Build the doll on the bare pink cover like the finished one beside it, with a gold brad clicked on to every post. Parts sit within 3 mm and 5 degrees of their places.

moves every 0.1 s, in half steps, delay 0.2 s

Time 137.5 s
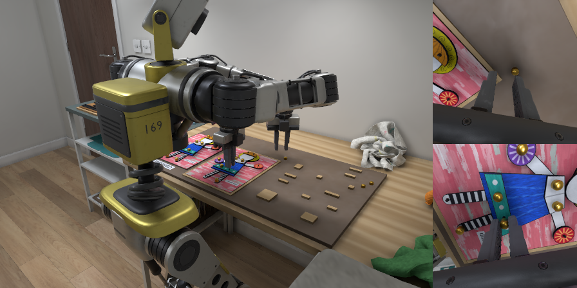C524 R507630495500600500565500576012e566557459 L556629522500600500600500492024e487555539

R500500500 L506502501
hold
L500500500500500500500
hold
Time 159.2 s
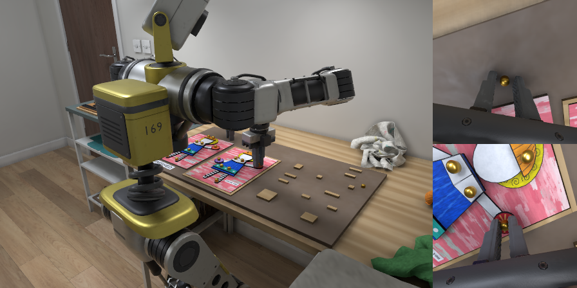C524 R532635504500600500583500556014e572553450 L509638575500600500533500406025e443556565

R500498500
R500486500
R500476502
R500482502
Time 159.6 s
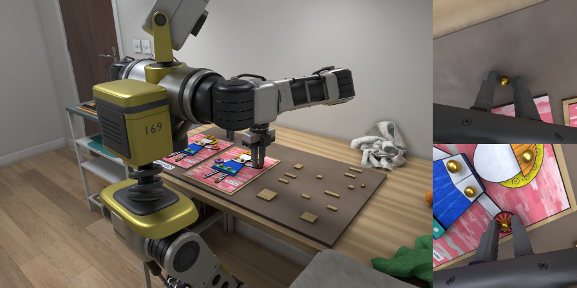C524 R532634503500600500583500556019e573553450 L509638575500600500533500406025e443556565

hold
hold
R500500500500500500497
hold
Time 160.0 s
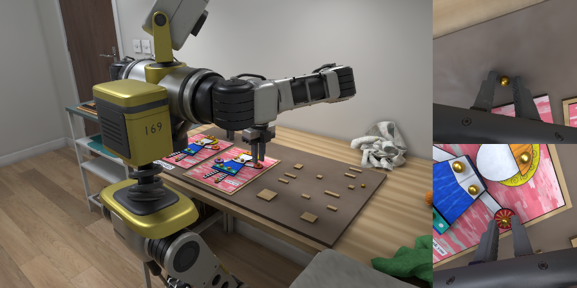C524 R532631504500600500583500556019e573551450 L509638575500600500533500406025e443556565

R500500500500500500484
hold
R500502500
R500512500
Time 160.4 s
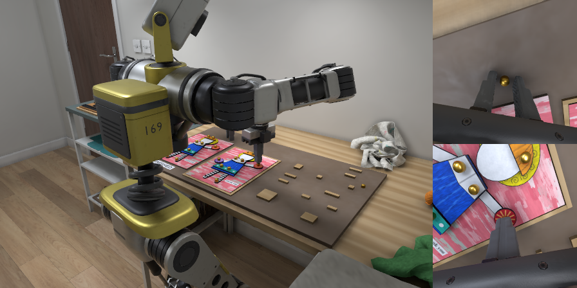C524 R532631504500600500583500556000e573551450 L509638575500600500533500406025e443556565

R500520500
R500522502
R502528500
R500528500
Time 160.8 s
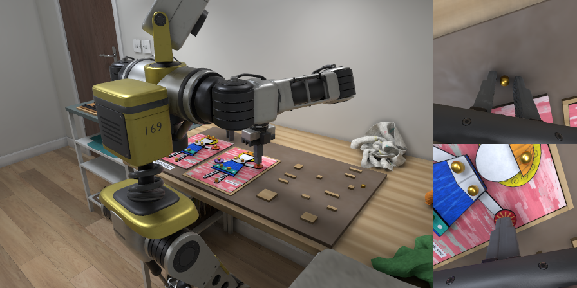C524 R532632504500600500583500556000e573552450 L509638575501600500533500406025e443556565

R502526500
R500516500e497504505
R500506500e498498502
R500500500e500492502
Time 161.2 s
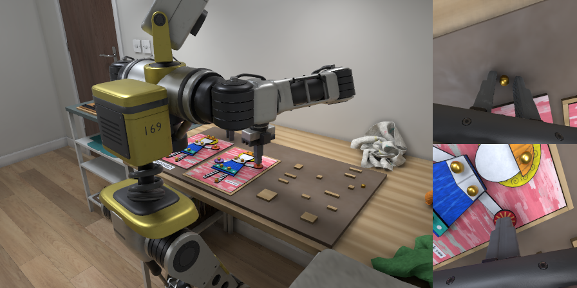C524 R532632504500600500583499556000e573552450 L509638575501600500533500406025e443556565

R500496500500500500519e502494500
hold
R500496500 L500504502500500500500
hold
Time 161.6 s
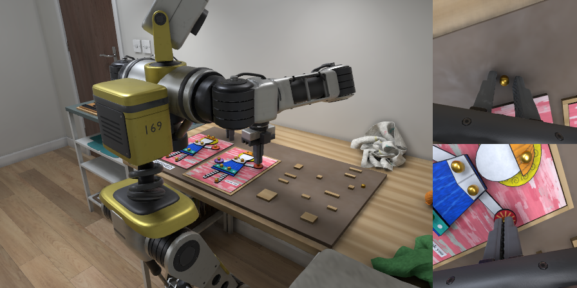C524 R532632504500600500583500556017e572551450 L509638575500600500533500406025e443556565

R500502502
R500512502
R500520500
R502516500
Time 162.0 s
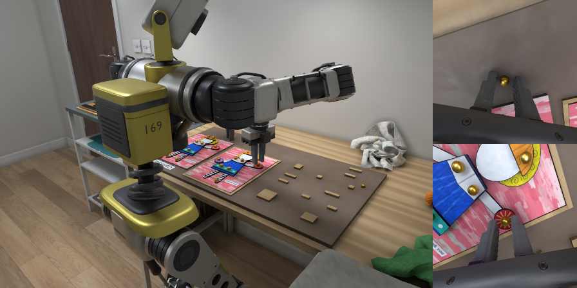C524 R532632504500600500583500556019e573551450 L509639575500600500533500406025e443556565

hold
hold
R500500500500500500481
hold
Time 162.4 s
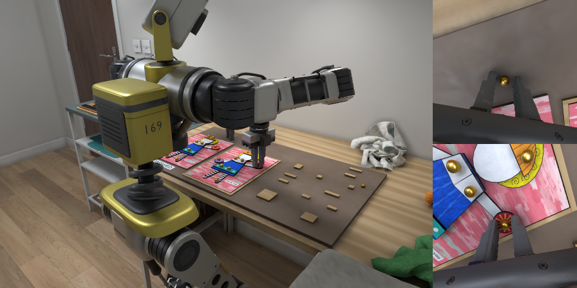C524 R532634504500600500583500556019e572552451 L509639575500600500533500406025e443556565

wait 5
R498498502
R498496502
hold
hold
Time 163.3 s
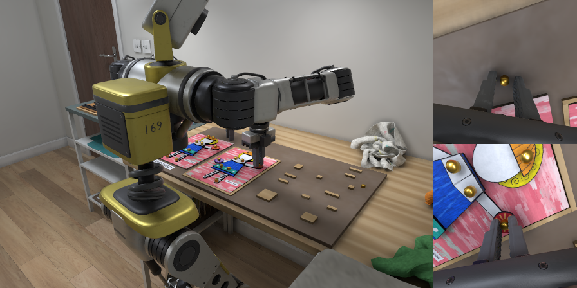C524 R532634503501600500583500556012e572552451 L509639575500600500533500406025e443556565

hold
R500500500
R500502500
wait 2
R500500502500500500510 L500504500500500500475
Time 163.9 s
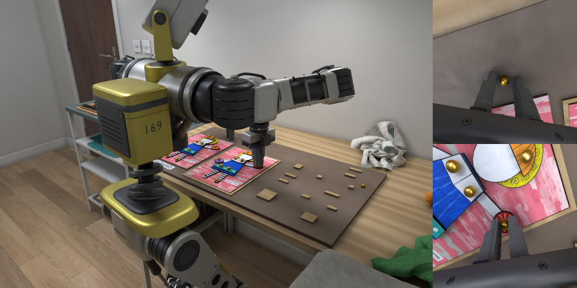C524 R532634503501600500583500556012e572552451 L509639575500600500533500406025e443556565

R500500502500500500507
hold
R500500500
L500502502
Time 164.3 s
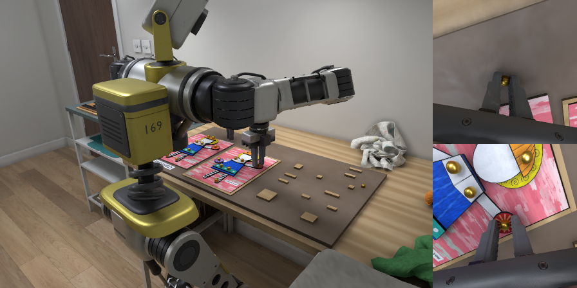C524 R532634504500600500583500556019e572552451 L509639575500600500533500406012e443556565

R500494500 L500490502
R500484500 L500476500
R500476500 L503462493500502500500
R502474498 L505456485500506500500
R507476496 L513460463500512500500
R515482493500498500500 L520468439500520500500e512480500
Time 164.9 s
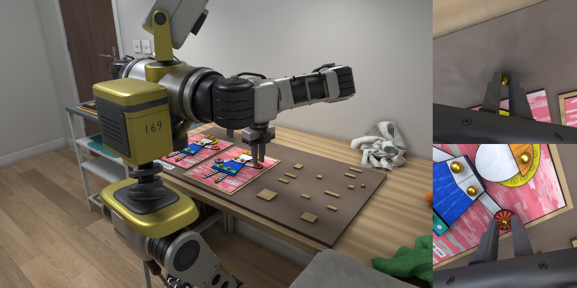C524 R532631504500600500583500556019e573551450 L509634575500600500533500405012e442554565

R538490484500496500500 L527480419500526500500
R562494473500494500503 L531490410500528500500
R582498463500492500500 L532498406500530500500
R592500459500492500500 L532500406500530500500
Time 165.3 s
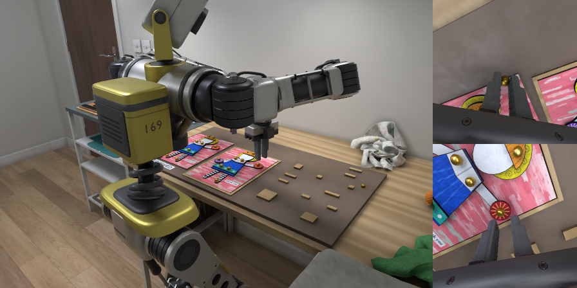C524 R536627502501600500582499558019e575548446 L513627563500600500519500402012e444550565

R595500456500492500500e522492424 L530504406498530500500e552496485
R596500458500490500500e516492429 L529508411498530500500e553498481
R596500458500490500500e511496434 L526512425500524500500e547500482
R596500458498490500500e508500439 L519514441500518500500
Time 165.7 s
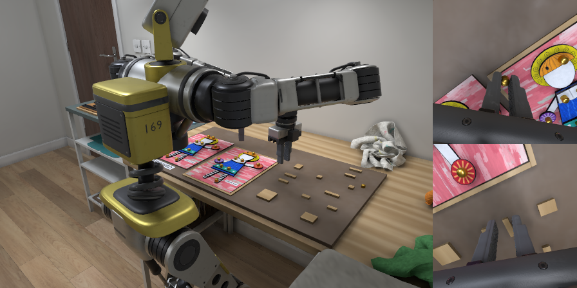C524 R555627494500600500578500562022e580547431 L520627543500600500497500400012e454550562

R597500456498490500503e505502444 L511510465500512500500
R595500456500492500500e502500451 L507506482
R595500456500492498500 L503502493
R596500458500490498500
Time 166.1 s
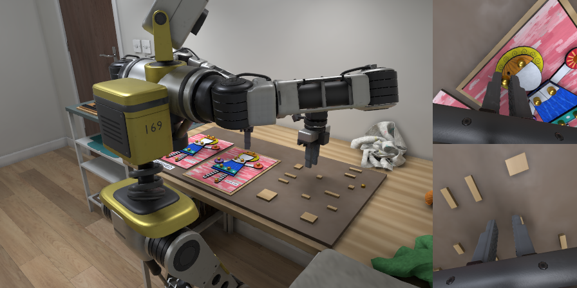C524 R578627483499600500573501568025e583547415 L525630529500600500482500402012e463551558

R594504459500490500500 L500498502500502500500
R590508460500490500500
R577512466500492500500
R560514474500494498500
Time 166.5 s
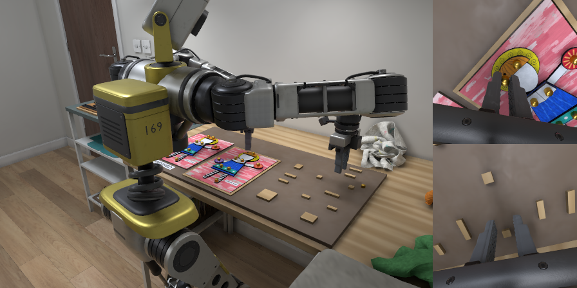C524 R596627476500600500569500573025e583548409 L525630529500600500481500402012e463551558

R536510485e500502502
R519506492e500498502
Re500498502
hold
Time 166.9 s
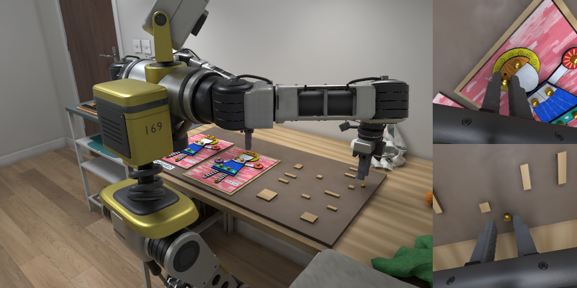C524 R610630470500600500565500576025e583550407 L525629529500600500481500402012e464551558

hold
L498504498
R500502500 L498508498
R500512502 L498512498
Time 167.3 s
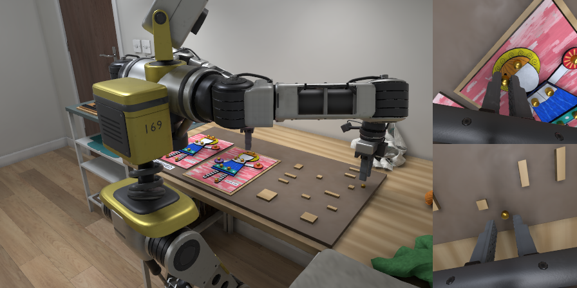C524 R610630469500600500565500576025e583550408 L525630529500600500481500402012e464551558

R500522502 L500512500
R500532500 L500512500
R500536500 L500510500
R500530500 L500508500
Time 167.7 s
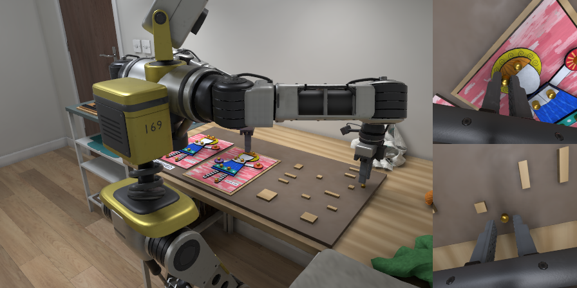C524 R610633470500600500565500576025e583551408 L525632529500600500481500402012e464552558

R500520500 L500504500
L500502500
hold
R500504500
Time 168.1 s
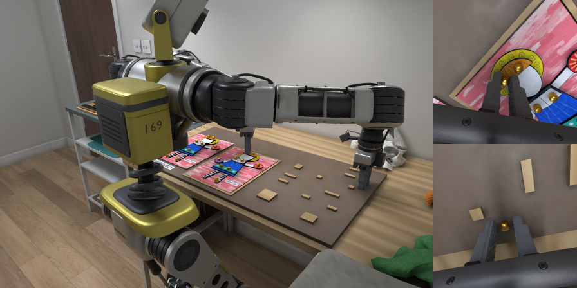C524 R610639470500600500565500576025e583554410 L525633529500600500481500402012e464553558

hold
L500500500500498500510
L500500500500498500507
L500498500
L500486500
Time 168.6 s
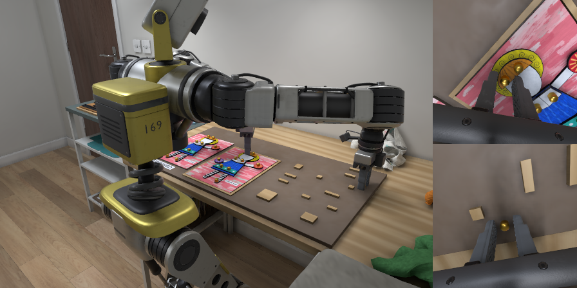C524 R610639470500600500565500576025e583554410 L525634529500600500482500402021e464553558

L502476500
L502482500
hold
hold
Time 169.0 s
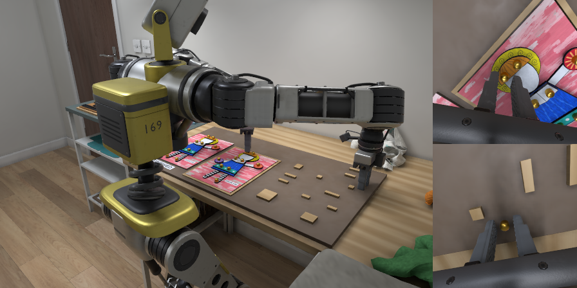C524 R610639470500600500565500576025e583554410 L525630529500600500482500402019e463551558

L500500500500500500497
hold
L500502502500500500484
hold
hold
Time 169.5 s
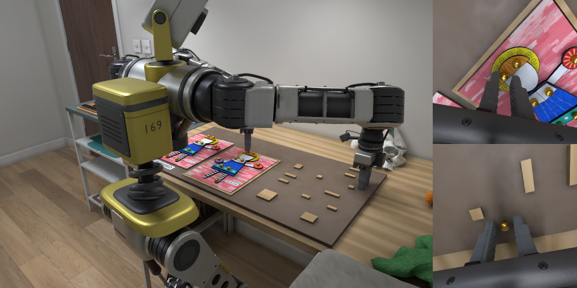C524 R610639470500600500565500576025e583554410 L525630529500600500482500402016e463551558

L500510500
L500518500
L500522500
L500528500
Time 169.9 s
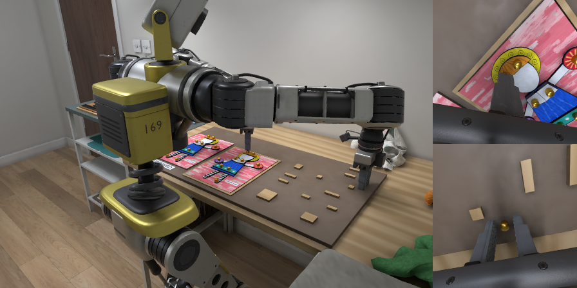C524 R610639470500600500565500576025e583554410 L525631529500600500482500402000e463552558

L498530500
L498526500
L498518500
L498508500
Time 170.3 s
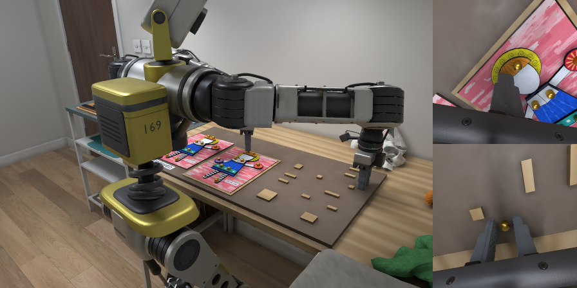C524 R610638470501600500565500576025e583554410 L525631529501600501482501402000e463552558

L500500500
L500496500500500500519
hold
L500496500
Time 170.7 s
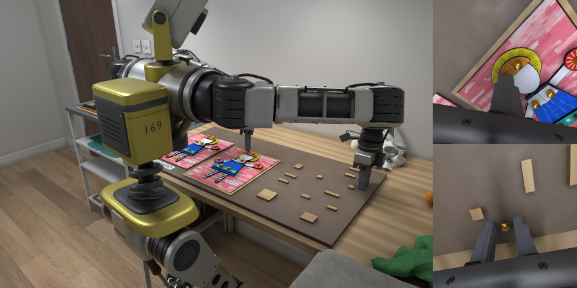C524 R610639470500600500565500576025e583554410 L525631529500600500482500402000e463552558

hold
L502502500
L502512500
L500520500
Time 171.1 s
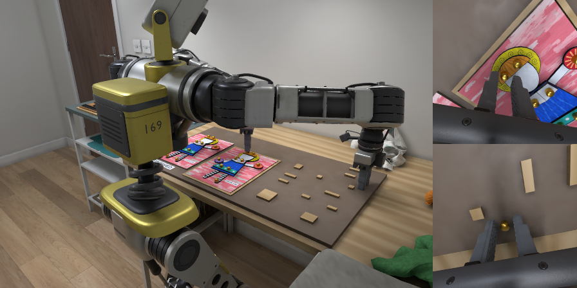C524 R610639470500600500565500576025e583554410 L524631529500600500482500402019e463552558

L500516500
hold
hold
L500500500498500500481
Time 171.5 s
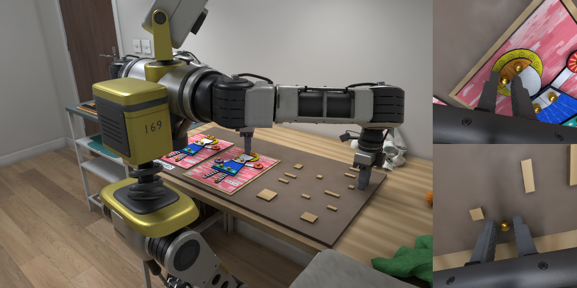C524 R610639470500600500565500576025e583554410 L525633529500600500482500402019e464554558

hold
L500500500500500500500
hold
hold
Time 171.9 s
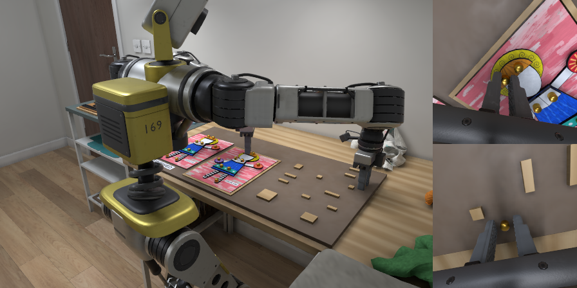C524 R610639470500600500565500576025e583554410 L525633529500600500482500402012e463554558

hold
hold
L500498500
L500496500
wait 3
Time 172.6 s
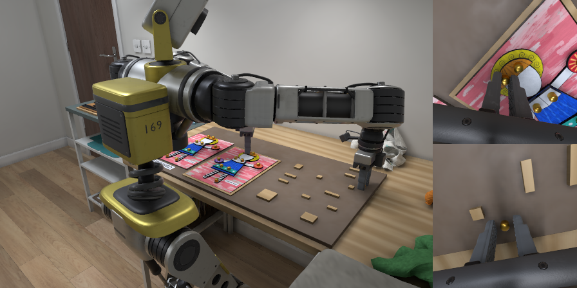C524 R610639470500600500565500576025e583554410 L525633529500600500482500402012e463554558

L500500500
L500502500
hold
L500502500
R500504500500500500475 L500500500500500500510
L500500500500500500507
hold
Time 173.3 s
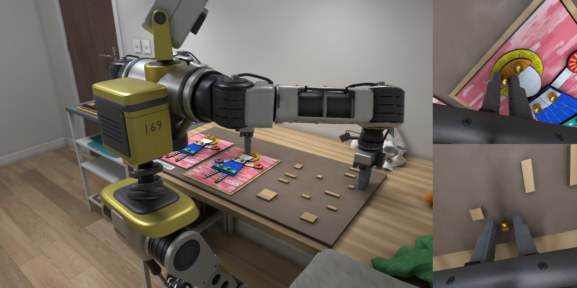C524 R610639470500600500565500576025e583554410 L525633529500600500482500402012e463554558

hold
R500502500
R500492500 L500494500
R498478500 L500486500
R494462501 L500478500
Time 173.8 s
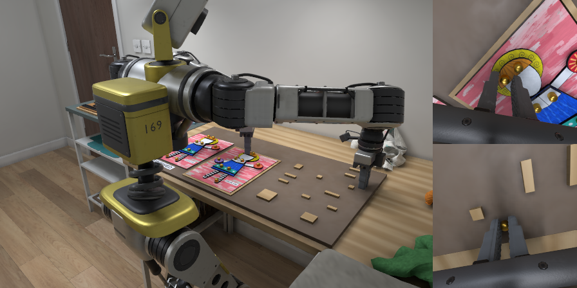C524 R610639470500600500565500576012e583554410 L525633529500600500482500402019e463554558

R484456503 L500476500500500500503
R456460507e502488491 L497478505e495482503
R429470512e502494489 L488482513500500500512e487482507
R407482514 L469484531
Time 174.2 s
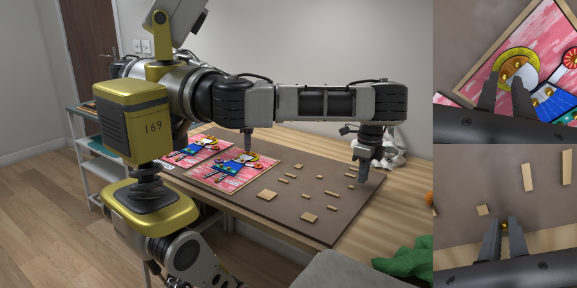C524 R607631470500600500566500576012e583551406 L524629529500600500482500402022e462551559

R395490515 L451484551500500500517
R391496518 L436486566
R391500518 L427486574500500500517
R389502518e503476536 L423484576e407486516
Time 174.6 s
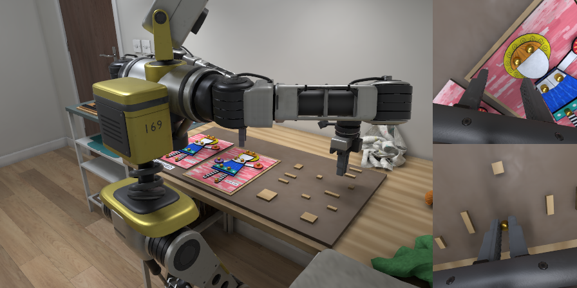C524 R590627473501600500565500576012e582550404 L518626535500600500482500402051e455549562

R389500518e503472546 L423484576500502502517e408484510
R391498518e502488549 L423484576e407490504
R391502516e498502553 L423484576500500500517e410496500
R391500516e495504566 L423484576
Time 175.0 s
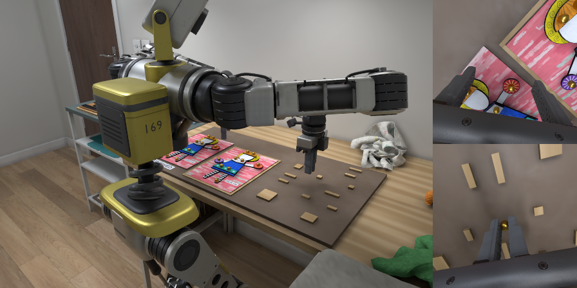C524 R566627476501600500565500576012e583547411 L502622551501600500482500402085e435546566

R391500518e494504571 L423484576500500502508
R389500518e486510582 L425486576500500502500
R389500518e481512587 L426484578
R391500518e472512593 L424484578
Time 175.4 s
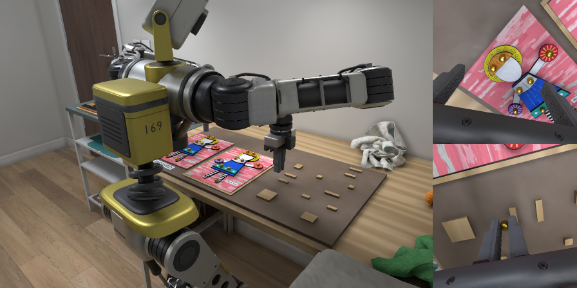C524 R543627480501600500565500576012e582547425 L485619568500600500481500402110e415546565

R391500518e464514595 L423484576
R391502518e454514597 L425486574
R391502518 L429484571
R393504517 L441486563
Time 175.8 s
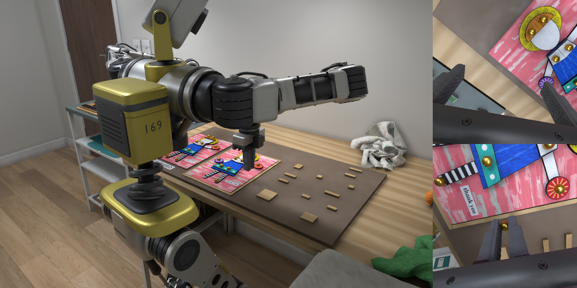C524 R519627483500600500565500576012e575550445 L469615584500600500481500402110e402546561

R397508516 L453490548
R413510513 L471496530
R431512510 L487498515
R458510506 L495498505
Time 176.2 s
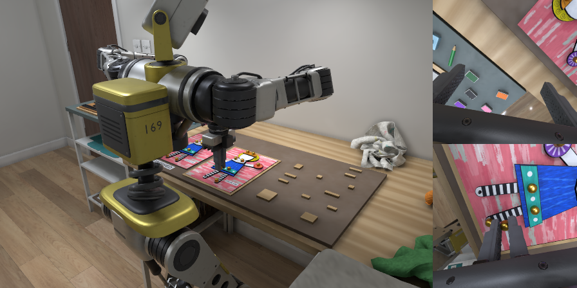C524 R496628487501600500565500576012e562554465 L456612597500600500481500402110e396547558

R480506504
hold
R498500500
hold
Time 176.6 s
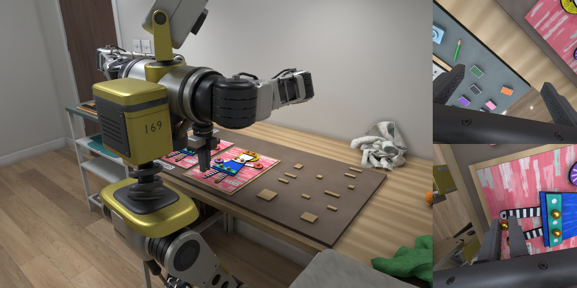C524 R485630488500600500566500576012e553558472 L454612599500600500481500402110e395547558

hold
R500506500
R500514500
R500518500
R500518500
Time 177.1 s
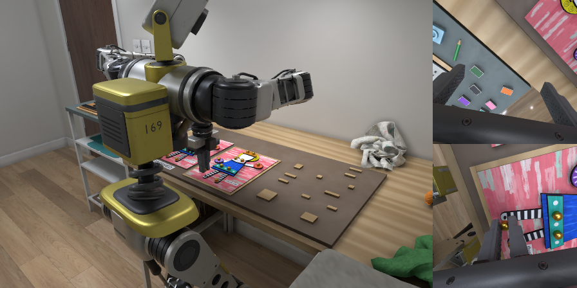C524 R485631488500600500565500576012e553558472 L454612599500600500481500402110e395547558

R498516500
R500512500
R500508500
R500506500
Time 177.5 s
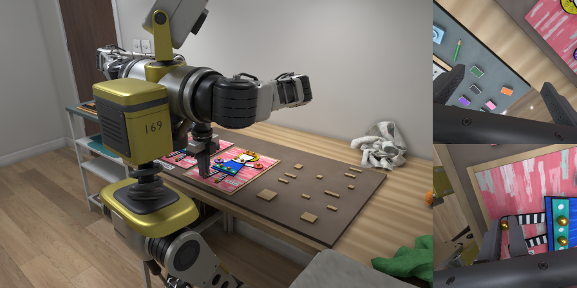C524 R485635488500600500565500576012e553560472 L454612599500600500481500402110e396547558

hold
hold
hold
R500500500500500500510
R500500500500500500507
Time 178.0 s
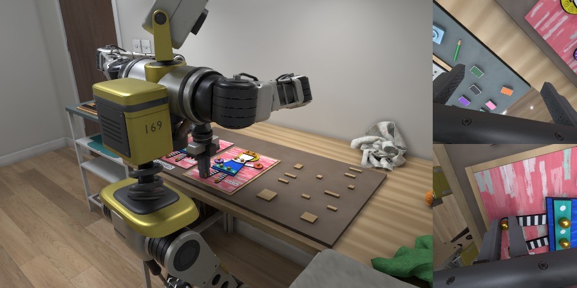C524 R485636488500600500565500576012e552561472 L454612599500600500481500402110e396547558

hold
hold
R500492500
R500480500
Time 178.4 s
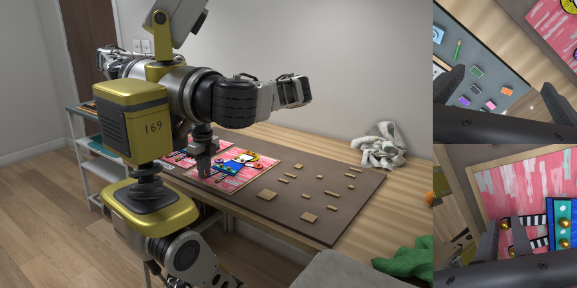C524 R485636488500600500565500576019e552561472 L454612599500600500481500402110e396547558

R500478500500500500497
hold
hold
hold
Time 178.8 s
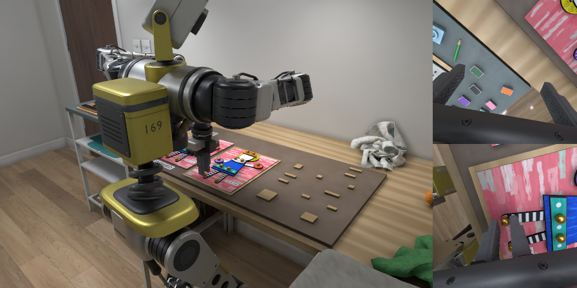C524 R485632488500600500565500576016e553559472 L454612599500600500481500402110e396547558

R500500500500500500484
hold
hold
hold
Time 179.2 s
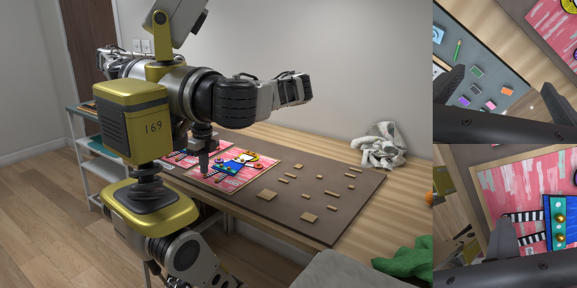C524 R485632488500600500565500576000e553559472 L454612599500600500481500402110e396547558

R500506500
R500514500
R500520500
R500526500
R500528500
